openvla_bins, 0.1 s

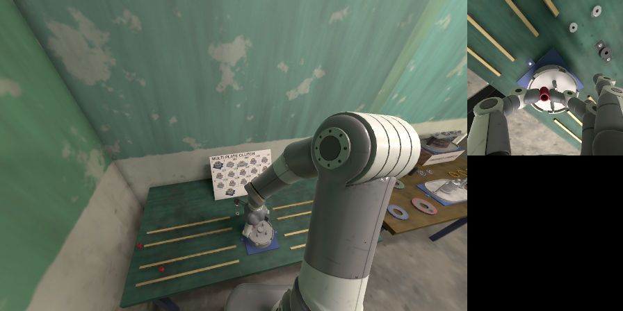R 93 341 778, 1 76 65, 55 -55 63, 12, tips 0 -20 157, 30 98 175, 0 15 159, -30 95 176. Base. Camera 864, 0 -78 -63

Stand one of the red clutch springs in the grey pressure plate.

141 130 126 128 127 127 0 128 128 128 128 128 128 128 128 128 128 128 128 128 128 128
